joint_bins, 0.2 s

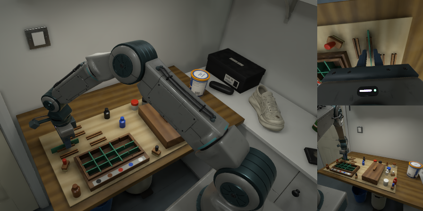R joints -9 60 16 77 -19 46 -53, 644 195 36, 0 0 -100, 99 -11 0, 19. Torso joints 566. Base. Camera -8 389 787, 52 -55 -65, -67 -74 9

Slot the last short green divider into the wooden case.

128 128 128 128 128 127 128 45 128 128 128 128
